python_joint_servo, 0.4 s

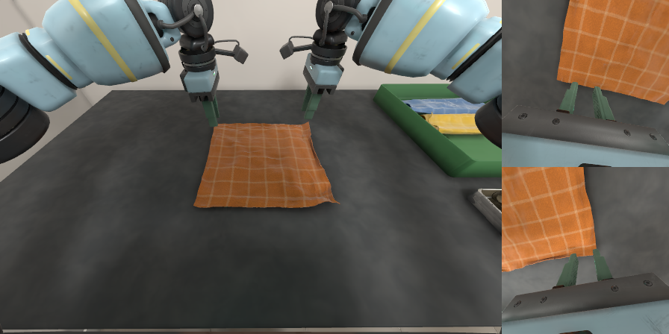R joints 141 20 -90 60 -81 96 -50, 669 -154 70, 3 4 -100, 100 0 3, 29. L joints 138 17 -84 68 -84 99 -38, 636 97 69, 3 -5 -100, -100 0 -3, 29. Torso joints 217. Base. Head 0 49. Camera 250 0 312, 66 0 -75, 0 -100 0
right.servo_j([2.459, 0.346, -1.578, 1.039, -1.410, 1.683, -0.869])
right.gripper.move(0.029)
left.servo_j([2.406, 0.305, -1.460, 1.182, -1.469, 1.721, -0.669])
left.gripper.move(0.029)
torso.move(0.217)
base.move(0.000, 0.000, 0.000)
head.move(0.001, 0.849)

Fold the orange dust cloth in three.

right.servo_j([2.460, 0.350, -1.571, 1.038, -1.406, 1.679, -0.873])
right.gripper.move(0.034)
left.servo_j([2.409, 0.230, -1.465, 0.985, -1.493, 1.711, -0.794])
left.gripper.move(0.034)
head.move(0.001, 0.847)
